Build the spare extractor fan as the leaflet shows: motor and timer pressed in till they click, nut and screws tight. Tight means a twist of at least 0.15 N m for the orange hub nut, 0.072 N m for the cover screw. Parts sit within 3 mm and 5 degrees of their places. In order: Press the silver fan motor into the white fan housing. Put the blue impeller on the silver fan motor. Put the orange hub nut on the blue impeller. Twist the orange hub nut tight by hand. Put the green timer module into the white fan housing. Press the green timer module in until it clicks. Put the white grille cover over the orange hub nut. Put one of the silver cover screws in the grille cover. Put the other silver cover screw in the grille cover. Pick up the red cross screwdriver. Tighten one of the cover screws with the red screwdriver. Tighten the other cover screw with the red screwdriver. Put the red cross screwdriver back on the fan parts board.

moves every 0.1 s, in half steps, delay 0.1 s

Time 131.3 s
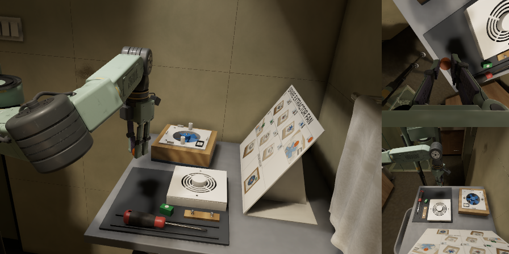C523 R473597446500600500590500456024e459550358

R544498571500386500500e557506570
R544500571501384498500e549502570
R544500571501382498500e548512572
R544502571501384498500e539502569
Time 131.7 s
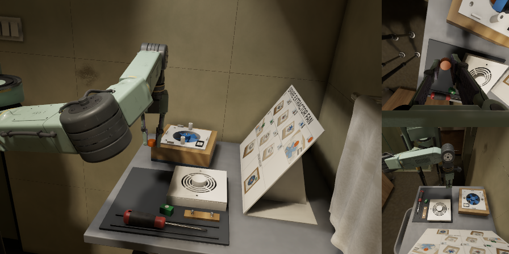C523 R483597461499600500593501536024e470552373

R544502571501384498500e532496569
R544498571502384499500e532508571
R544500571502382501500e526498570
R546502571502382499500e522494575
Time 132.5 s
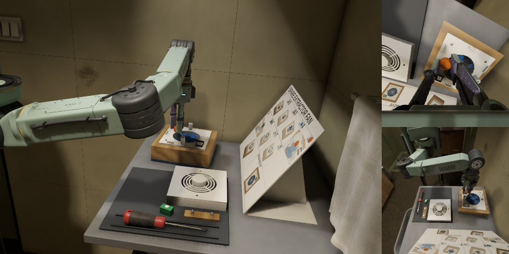C523 R500597488499600499465500594024e480554400

R539504561502398499500e505498564
R526520541502432499500e507516541
R513534518501468498500
R505528505501490498500
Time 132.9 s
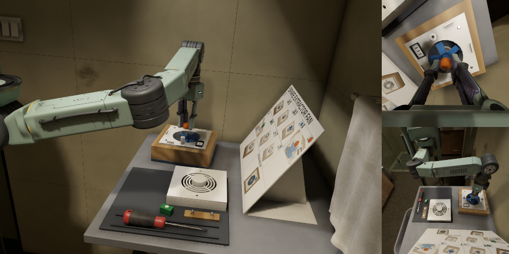C523 R506600499499600500418500557024e482554413

hold
hold
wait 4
R498502499
R498504499
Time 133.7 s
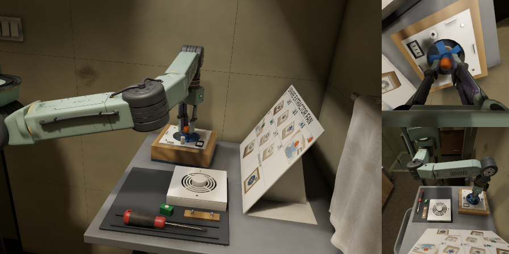C523 R507602499500600500417500555024e482556413

R500508500
R500508500
R500508500
R500508500
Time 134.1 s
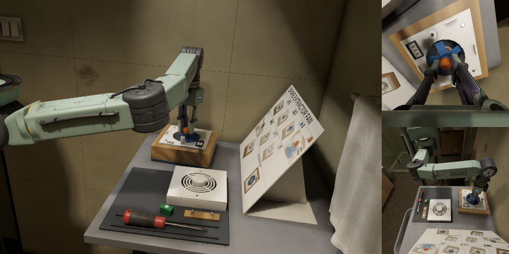C523 R507604499500600500417500555024e482556413

R500508500
hold
hold
hold
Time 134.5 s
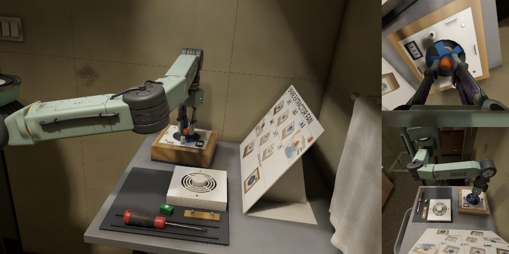C523 R507605499500600500417500555024e482557413

R500502500500546500500
R500502500500596500500
R500502500500622500500
R500502500500622500500
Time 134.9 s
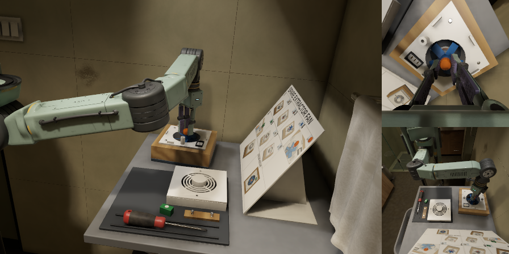C523 R507605499500600500457500590024e482555413

R500502500500620500500
R500502500500622500500
R500502500500620500500
R500502500500622500500
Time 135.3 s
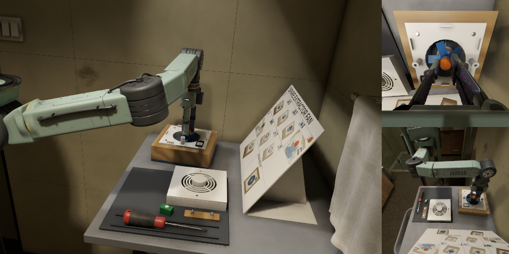C523 R507605499500600500540500592024e481552413

R500502500500624500500
R500502500500620500500
R500502500500622500500
R500502500500620500500
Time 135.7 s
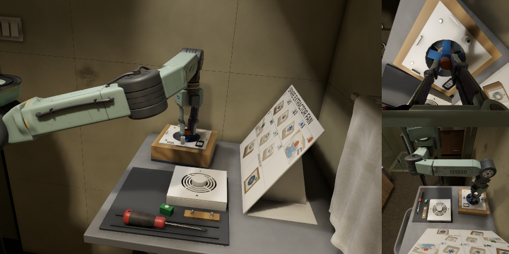C523 R507605499500600500592500538024e480549413

R500502500500622500500
R500502500500622500500
R500502500500622500500e499498502
R500502500500622500500
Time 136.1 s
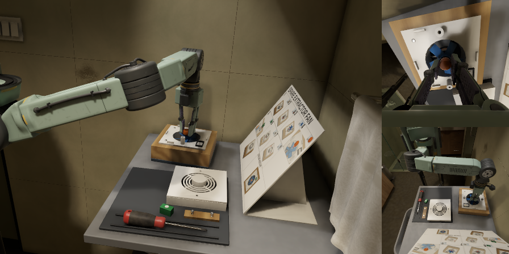C523 R506605499500600500589500454024e479544413

R500502500500622500500e501502502
R500502500500620500500e502506501
R500502500500622500500
R500502500500620500500e498494501
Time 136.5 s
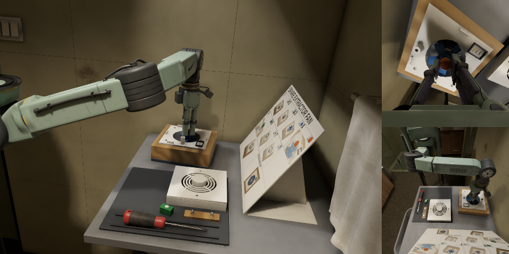C523 R507605499500600500523500403024e479545413

R500502500500624500500e502504501
R500502500499622502500
R500502500499622502500e500500500
R500502500500622500500e502506499
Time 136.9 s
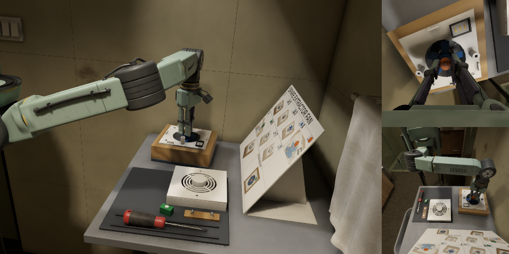C523 R507605499500600500432500426024e479544413

R501502498500624500500
R501502498500614500500
R500500500500574500500
R500496500
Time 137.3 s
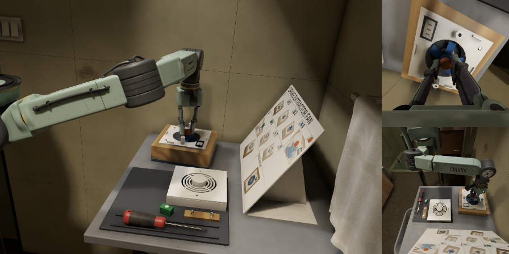C523 R507605499500600500401500489024e478543413

hold
R500496500500500500500
hold
hold
R500500500
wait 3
R500500500500500500511
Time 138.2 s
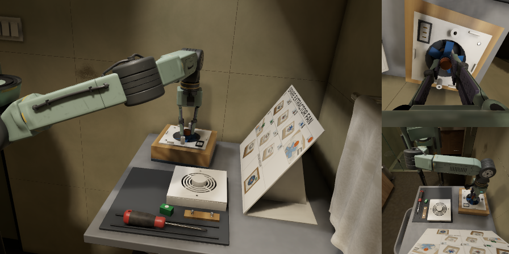C523 R507605499500600500400500494024e478542413

hold
hold
hold
R500500500500482500500
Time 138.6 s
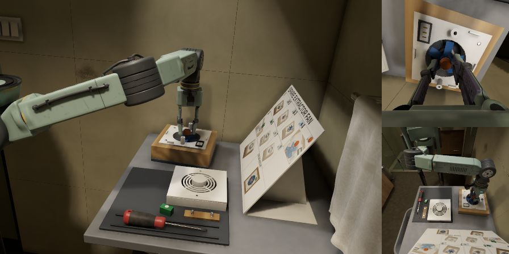C523 R507605499500600500400500495035e478542413

R500502500500436500500
R500502500500396500500
R500502500500380500500
R500500500500376500500
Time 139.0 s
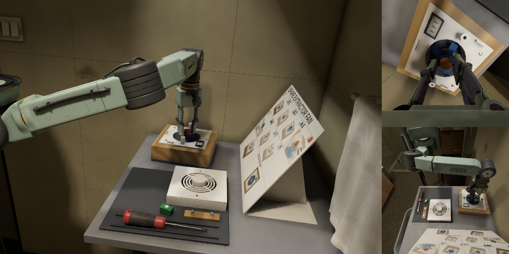C523 R507605499500600500410500456035e479544413

R500500500500374500500
R500500500500376500500
R500500500500378500500
R498500499500376500500
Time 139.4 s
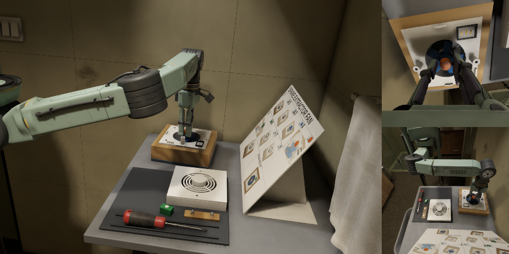C523 R507605499500600500489500401035e481550413

R498502499500376500500
R500500500500378500500
R500500500500376500500
R500500500501378498500
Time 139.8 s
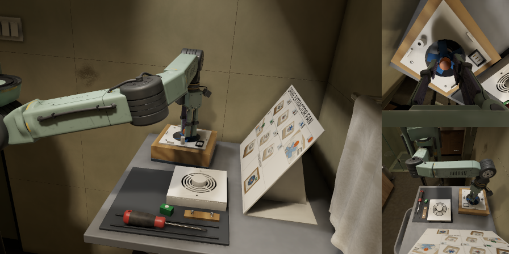C523 R507605499499600500570500428035e482554413

R500500500500376500500
R500500500500376500500
R500500500500376500500
R498500499500376500500
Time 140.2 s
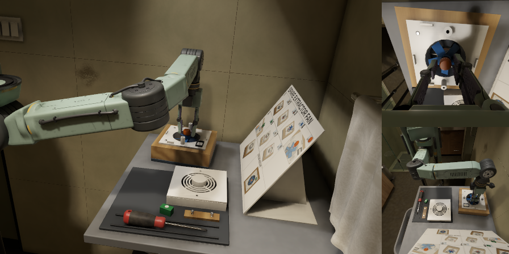C523 R507605499500600500600500508035e482557413

R500502500500376500500
R500502500500376500500
R501500498500378500500e503518503
R500498500500374500500
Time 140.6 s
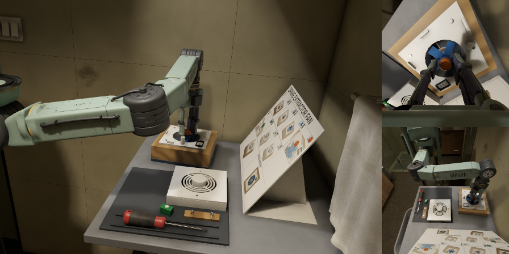C523 R506605499500600500557500582035e483560413

R502500501500376500500
R502500501500394500485
R500500500500440500500
hold
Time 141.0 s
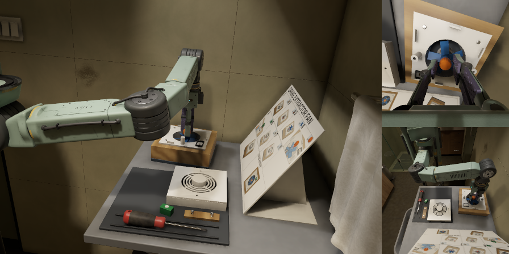C523 R507605499500600500488500599034e483561414

hold
R500500500500500500492
hold
R500500500500518500500e497484495
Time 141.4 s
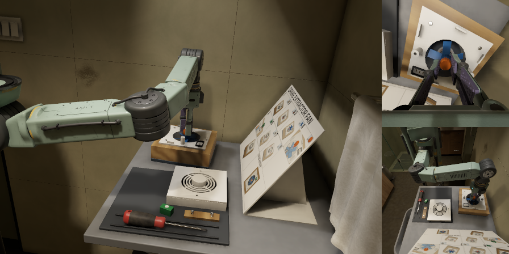C523 R507605499500600500478500598024e483562414

R500500500500564500504e495466496
R500500500500606500500
R500500500500624500500
R500500500500626500500
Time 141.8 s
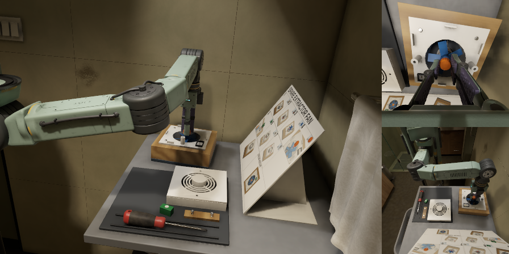C523 R507605499500600500529500596024e482556413

R498500499500628500500
R500500500500624500500
R500500500500626500500
R500500500500626500500
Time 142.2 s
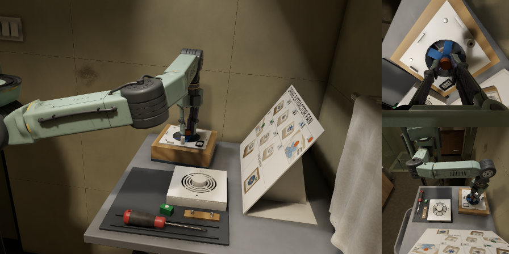C523 R507605499500600500593500537024e481552413

R500500500500626500500e498488501
R500500500500626500500
R500500500500626500500
R500500500500626500500
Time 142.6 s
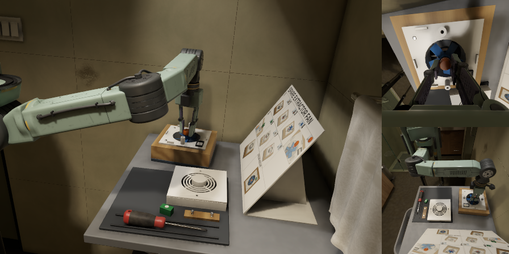C523 R507605499500600500592500461024e481550413

R500500500500624500500
R500500500500628500500e495484503
R500500500500626500500
R500500500500626500500
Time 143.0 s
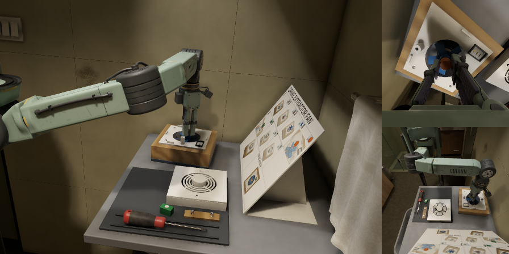C523 R507605499500600500515500401024e479545413

R500500500500624500500e495486503
R500500500500626500500e502506501
R500500500500624500500e502510499
R500500500500628500500
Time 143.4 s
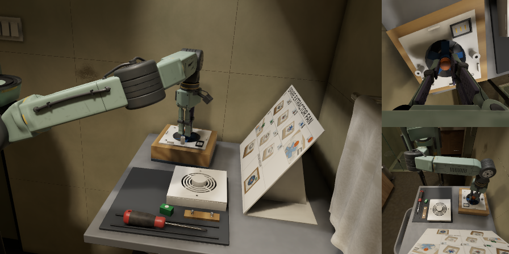C523 R507605499500600500442500419024e479544413

R500500500500626500500
R500500500500608500500
R501500498500562500500
R500500500500520500500
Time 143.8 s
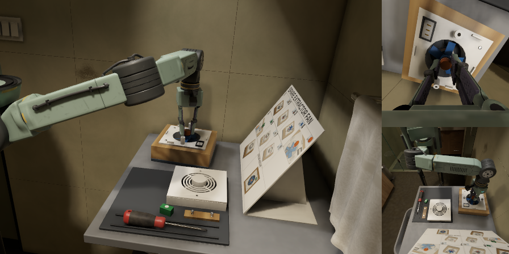C523 R507605499500600500400500497024e478541414

hold
hold
R500500500500500500511
hold
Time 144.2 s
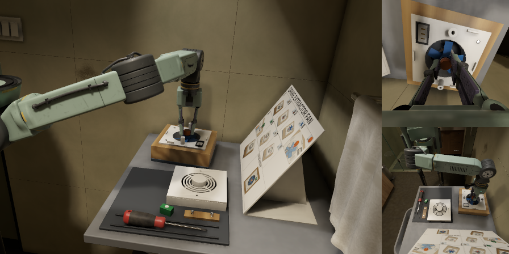C523 R507605499500600500400500500024e478541414

hold
hold
R500500500500482500500
R500500500500436500500
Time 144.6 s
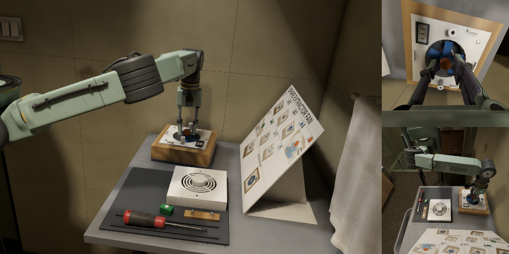C523 R507605499500600500400500500035e478541414

R500500500500396500500
R500500500500378500500
R500500500500374500500
R500500500500376500500
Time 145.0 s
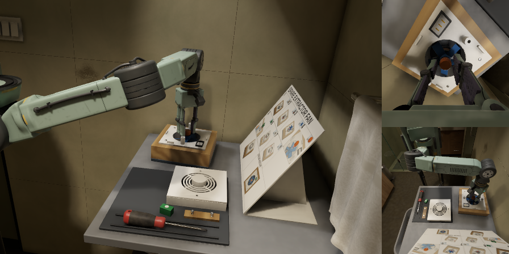C523 R507605499500600500419500441035e479544413

R500502500500374500500
R500502500500376500500
R500500500500376500500
R500500500500374500500
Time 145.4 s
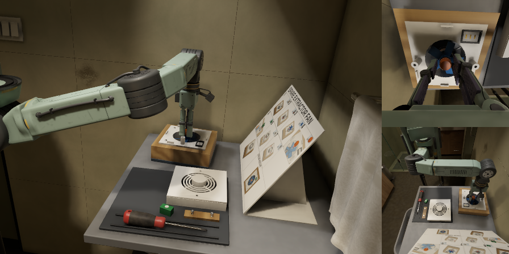C523 R507605499500600500505500400035e481550413

R500500500500374500500
R498500499500374500500
R498500499500376500500
R500500500500374500500
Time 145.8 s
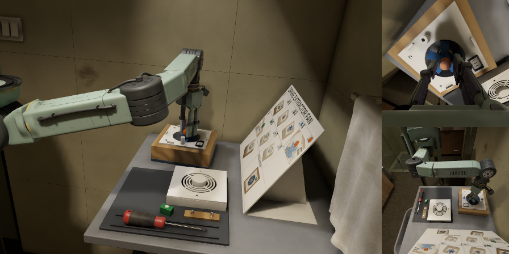C523 R506605499500600500582500443035e482554413

R500500500500376500500
R500502500500374500500
R500500500500374500500
R500500500500374500500e505518505
